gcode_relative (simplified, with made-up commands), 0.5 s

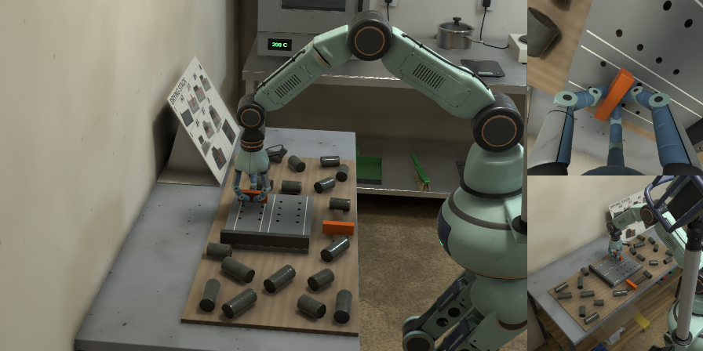R 571 -27 62, 0 -7 -100, 0 100 -7, 19, tips 0 -20 146, 13 9 144, -13 9 144. Base. Camera 374 1714 993, 9 -89 -44, -99 -10 2

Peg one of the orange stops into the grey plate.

G91 G1 X0.0 Y0.7 Z-12.7 A0.0 B0.0 C0.0 S3.9
